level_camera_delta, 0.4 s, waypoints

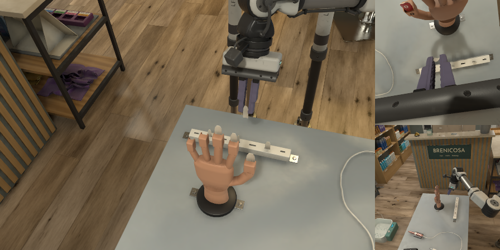R 68 553 520, -12 93 -34, -94 0 35, 10. Camera 780, -8 75 65, 99 11 0

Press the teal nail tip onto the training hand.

R432447458498500501490
